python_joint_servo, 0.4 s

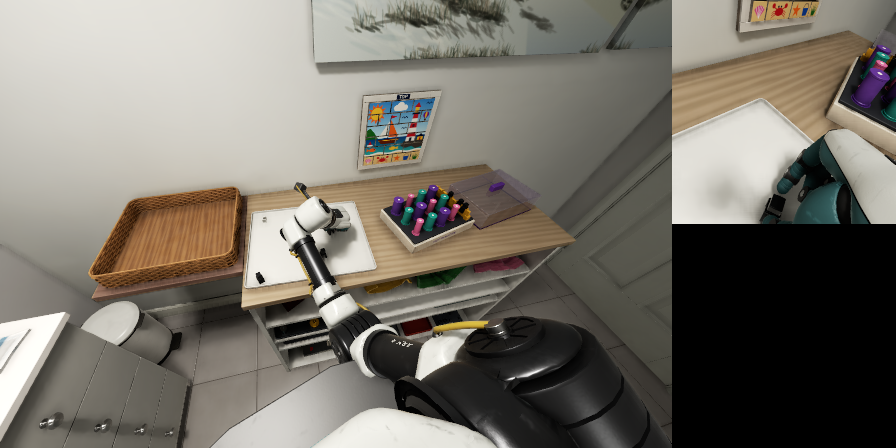R joints 25 -5 80 -40 -82 88, 564 -295 45, 34 4 -94, 12 -99 0, 12, tips 15 28 125, 15 66 125, 7 44 74, -10 40 66, -21 39 60. Torso joints 397. Base. Head -29 46. Camera 69 -42 640, 60 -33 -73, -48 -88 0
arm.servo_j([0.443, -0.081, 1.396, -0.690, -1.438, 1.544])
arm.gripper.move(0.012)
arm.move_thumb(0.015, 0.028, 0.125)
arm.move_index(0.015, 0.066, 0.125)
arm.move_middle(0.007, 0.044, 0.074)
arm.move_ring(-0.010, 0.040, 0.066)
arm.move_little(-0.021, 0.039, 0.060)
torso.move(0.397)
base.move(0.000, 0.000, 0.000)
head.move(-0.499, 0.800)

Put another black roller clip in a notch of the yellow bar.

arm.servo_j([0.441, -0.080, 1.382, -0.690, -1.424, 1.555])
arm.move_index(0.015, 0.065, 0.125)
arm.move_middle(0.007, 0.044, 0.073)
arm.move_ring(-0.010, 0.040, 0.067)
arm.move_little(-0.021, 0.039, 0.059)
